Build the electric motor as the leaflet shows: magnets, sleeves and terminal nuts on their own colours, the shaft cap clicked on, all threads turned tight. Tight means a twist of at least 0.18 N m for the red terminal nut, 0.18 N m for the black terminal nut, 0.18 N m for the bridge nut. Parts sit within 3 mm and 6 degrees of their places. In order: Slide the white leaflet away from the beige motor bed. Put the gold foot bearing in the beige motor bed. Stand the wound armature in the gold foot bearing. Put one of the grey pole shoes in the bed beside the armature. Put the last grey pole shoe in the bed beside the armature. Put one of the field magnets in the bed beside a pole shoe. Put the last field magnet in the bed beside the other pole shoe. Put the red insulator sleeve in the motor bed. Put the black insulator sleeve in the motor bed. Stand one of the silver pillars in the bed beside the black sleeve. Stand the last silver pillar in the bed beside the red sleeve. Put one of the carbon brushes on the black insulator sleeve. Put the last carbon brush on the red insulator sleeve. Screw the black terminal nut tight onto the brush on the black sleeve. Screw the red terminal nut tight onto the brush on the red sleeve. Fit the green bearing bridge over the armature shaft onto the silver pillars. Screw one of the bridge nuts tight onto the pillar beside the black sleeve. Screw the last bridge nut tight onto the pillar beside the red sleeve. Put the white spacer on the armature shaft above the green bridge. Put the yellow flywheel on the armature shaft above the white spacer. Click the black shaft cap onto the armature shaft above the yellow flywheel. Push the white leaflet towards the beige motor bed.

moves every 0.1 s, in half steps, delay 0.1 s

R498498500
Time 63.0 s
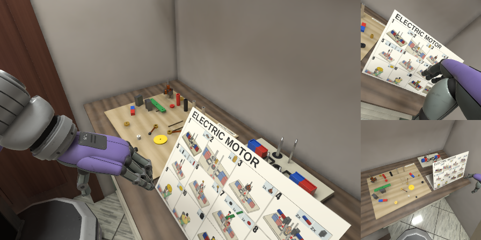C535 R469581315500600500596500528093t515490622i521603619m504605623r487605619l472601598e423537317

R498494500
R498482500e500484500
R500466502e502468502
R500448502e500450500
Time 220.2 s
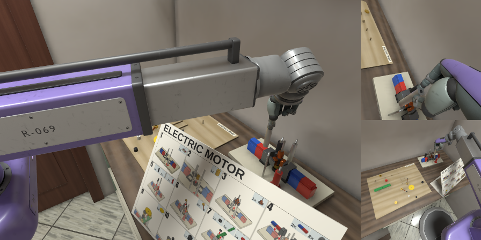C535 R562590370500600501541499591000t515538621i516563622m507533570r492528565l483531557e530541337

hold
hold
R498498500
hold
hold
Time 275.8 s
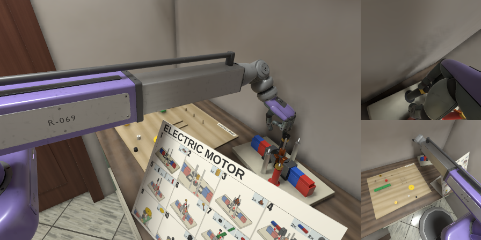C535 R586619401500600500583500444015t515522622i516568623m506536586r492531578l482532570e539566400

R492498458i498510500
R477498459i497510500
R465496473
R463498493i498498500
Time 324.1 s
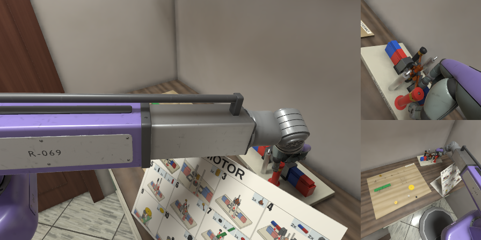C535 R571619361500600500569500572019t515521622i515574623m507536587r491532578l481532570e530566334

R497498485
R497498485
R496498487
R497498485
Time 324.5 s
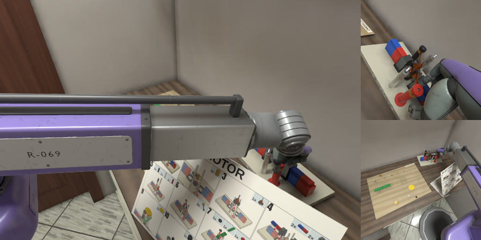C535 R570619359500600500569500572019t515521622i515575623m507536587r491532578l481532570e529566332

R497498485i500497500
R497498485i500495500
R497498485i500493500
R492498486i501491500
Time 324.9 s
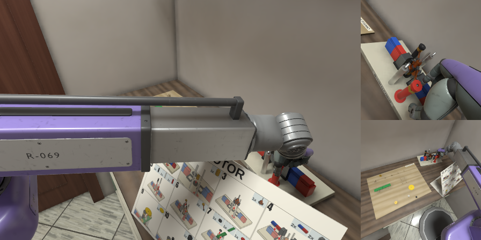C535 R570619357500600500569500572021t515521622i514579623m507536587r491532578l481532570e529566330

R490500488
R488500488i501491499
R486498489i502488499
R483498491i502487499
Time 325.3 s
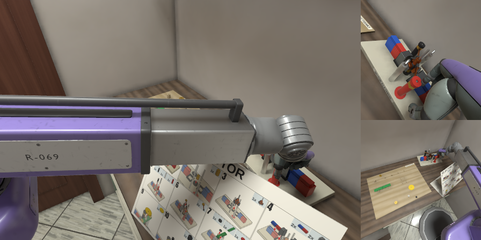C535 R570619354500600500569500572021t515521622i514579623m507536587r491532578l481532570e528566328

R483498495i503487499
R500498502i503486499
Ri503486499
hold
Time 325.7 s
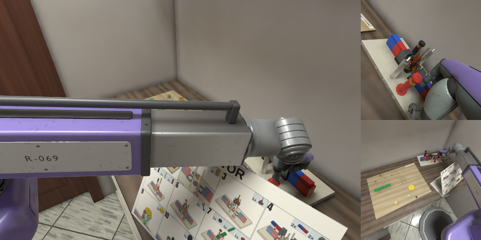C535 R568619353500600500570500572017t515521622i515571622m507536587r491531578l481532570e527566327

Ri500500501
Ri500504501
Ri500506501
R501500496i500507500
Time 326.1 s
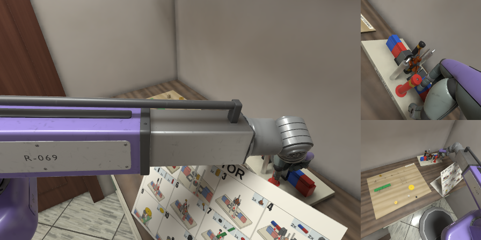C535 R569619354500600500569500572014t515521622i516564622m507536587r491532578l481532570e528566328

R503500486i499509500
R509498485i499509500
R518498501i499506500
R522498521i500502500
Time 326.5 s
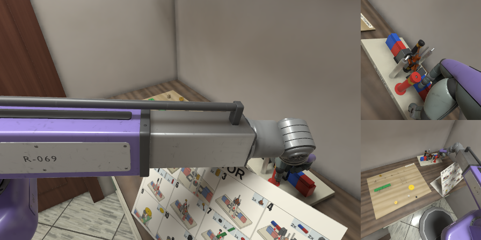C535 R570619352500600500569500572018t515521622i516572623m507536587r491532578l481532570e528566326

R517500536
R505498540i500499500
R490498539
R486498530
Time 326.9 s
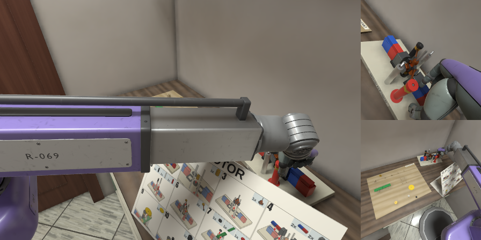C535 R573619357500600500569500572019t515521622i516574623m507536587r491532578l481532570e532566331

R489498516
hold
hold
hold
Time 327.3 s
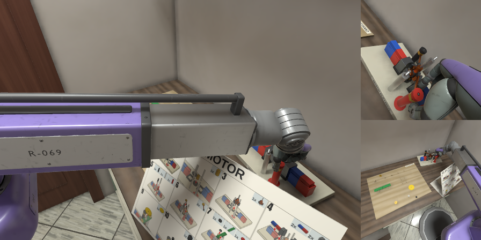C535 R571619361500600500569500572019t515521622i515574623m507536587r491532578l481532570e530566334

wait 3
R500498498
hold
hold
R498498498
hold
R498498500500486500500
R498498502500456500500
R500498502500428500500
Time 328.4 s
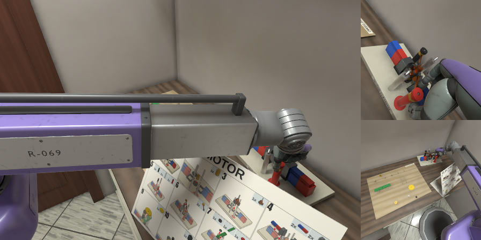C535 R571619361500600500565500576019t515521622i515574623m507536587r491532578l481532570e531566334

R500498502500414500500
R500498502500410502500t500502500i500497500
R498498500500412502500t500504500i500495500
R498498498502426502500i500495500
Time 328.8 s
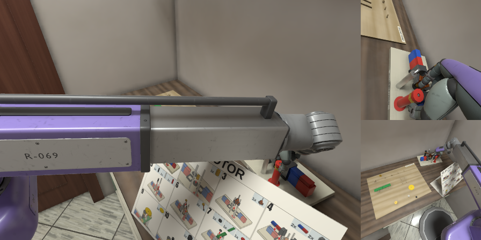C535 R571619362501600499516501599017t515522622i515572623m507536587r491532578l481532570e543566331

R498496498502456500500t500504501i500494500
Ri500494499
Rt499504500i500494499
R498498500500500502500t499505500i500497500
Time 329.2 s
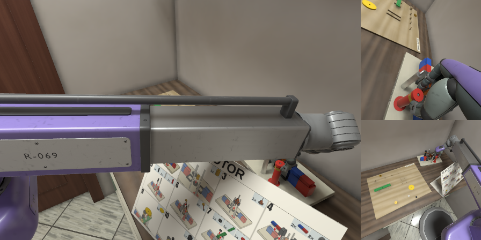C535 R571619362501600500489500599009t515526622i515565623m507536587r491532578l481532570e553566331

Rt500505500i500504501
Rt501504499i500499500
Rt502514495i502489498m500499497r500499497l501500498
Rt503523490i504478493m500498496r500499496l502499496
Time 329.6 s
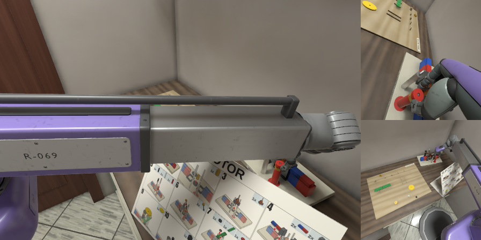C535 R571619362500600500489500599007t515529622i515566623m507536587r491531578l481532570e553566331

Rt503526489i504476492m500498496r500499496
Rt503527489i503475492m500498496r500499496l502500496
R498498500500502500500m500498496r500499496l502500496
R498498500500518500500m500499496r500499496l501500496
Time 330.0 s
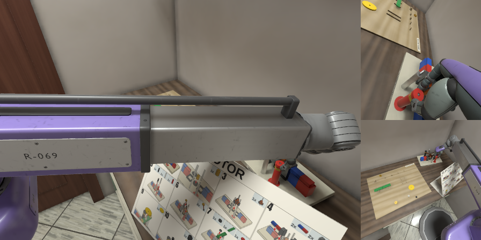C535 R571619362500600500489500599003t515531622i515563622m507533581r491530574l483531565e553566331

R500498500500538500500t504527488m500499496r500499496l501499496
R500498500500562498500m500499496r500499496l501500496
R500498500500580498500m500499496r500499496l501500496
R500498498500592498500m500499496r500499496
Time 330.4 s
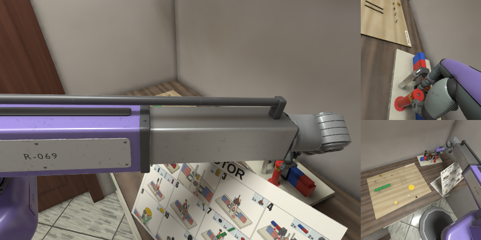C535 R571619362500600500518500598002t513530622i516563622m507532576r491529569l484531559e547566331

R502498498500594498500t507527489m500500497r500500496
R502498498500574498500
R500498498500552498500t510527489m500501498r500500497
R500498498500536498500
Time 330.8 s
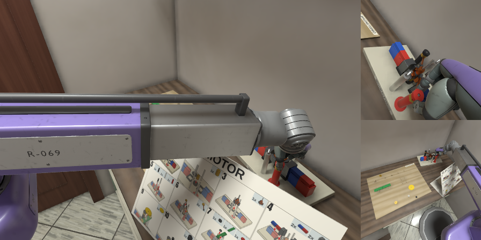C535 R571619362500600500566500575002t510531622i517563622m507532573r492528566l484531557e532566334

R500498498500500500500t512527488m500501498r500500497
hold
hold
hold
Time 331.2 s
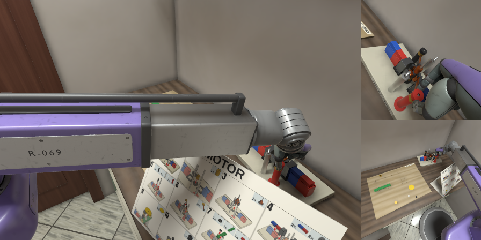C535 R571619362500600500568500573003t511530622i517563622m507533571r492528565l484531556e531566334

Rt512528488m500500499
hold
R500498498500510500500
R500498498500526500500
R498498500500528500500t513528487i502477492
R498498500
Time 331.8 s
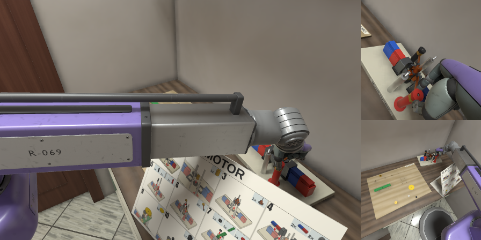C535 R572619362500600500573500568003t511530622i517563623m507533570r492528565l484531556e529566335

R500498498500506500500
R500498498
hold
Rt510521493i502484496
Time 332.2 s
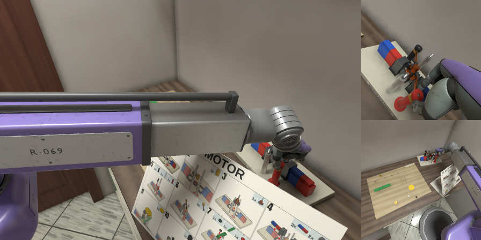C535 R571619362500600500578500563003t512530622i515563622m507533570r492528565l484531556e528566336

R498498498500500500500t503506498i500495499r500500499l500500501
Rt500499500i500500499r500500499l499500500
Ri500501500r500500499l501500500
Rt501499500r499500500l501500500
Rt501499500i500500501r500500501
Rt501497500i500502500r500501500
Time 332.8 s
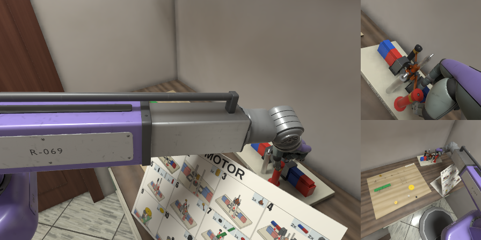C535 R572619362500600500578500563006t511528622i515566623m507533570r492528565l484531556e528566336

Rt502493500i500507500m500500503r500500503l500500505
Rt502494500i499508500m500502511r500500505l499500505
Rt502497500i499505500m500501507r499502509l499501509
Rt502500500i500501500m500503510l499500505
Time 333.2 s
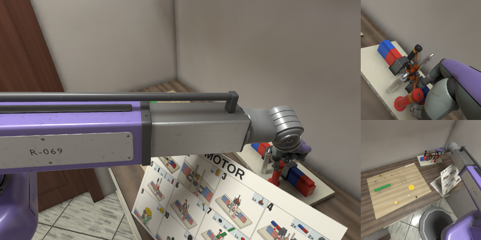C535 R571619362500600500578500563015t513522622i515572623m507533574r492528569l483531559e528566336

Ri500499500m499502507r500502506l499501507
R500490500m499502507r500501503l500501506
R500478500m500501503r500501502
R498474500m500501502
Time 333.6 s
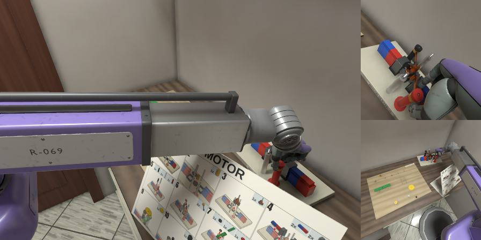C535 R571619362500600500578500563017t515522622i515573623m506536585r491531577l482532568e528566336

hold
Rm500500501
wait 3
Rt500496501i501505500m499502505
Rt500486502i501516499m498516522
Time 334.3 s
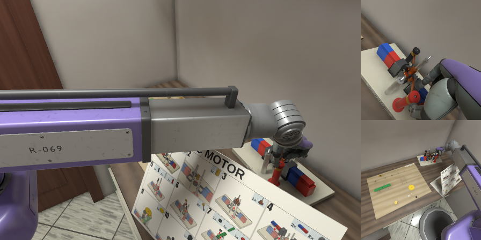C535 R571616362500600500578500563017t515522622i515573623m506536587r491532578l482532570e528563336

Rt500475501i506520498m498536533
Rt500474499i506523496m499554528
Rt500481498i506517496m502551514
Ri504510497m502533503
